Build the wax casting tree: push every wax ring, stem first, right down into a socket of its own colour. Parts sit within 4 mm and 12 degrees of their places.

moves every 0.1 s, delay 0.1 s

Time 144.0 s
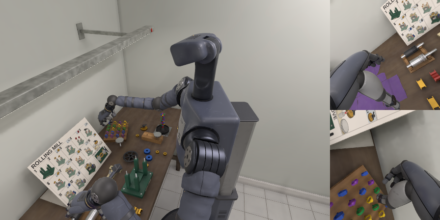C533 R397714528511594533406520471015t515526625i515568626m506544574r490540566l478539560e493661513 L435673344500600500596500471096t515512623i521394624m504394625r487393622l472396602e510667294

R487523512506495498500
R491519509505496499500
R495511506503497499500
R499504502
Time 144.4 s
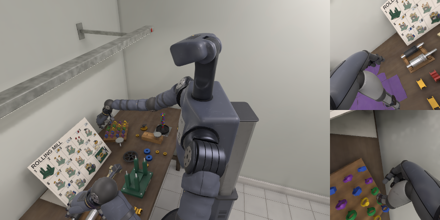C533 R392723533511591540409526467015t515526625i515568626m506544574r490540566l478539560e484659507 L434673344500600500596500471096t515512623i521394624m504394625r487393622l472396602e510667294

hold
hold
R501508504500501501500
R501516507
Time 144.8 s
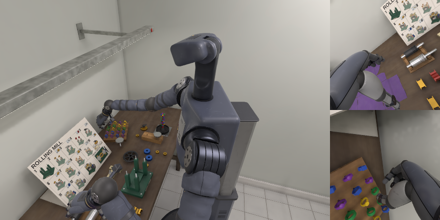C533 R392724534511591541409526467015t515526625i515568626m506544574r490540566l478539560e483658507 L435672344500600500596500471096t515512623i521394624m504394625r487393622l472396602e510667294

R502518508500501500500
R501515507
R501511505
R501507503
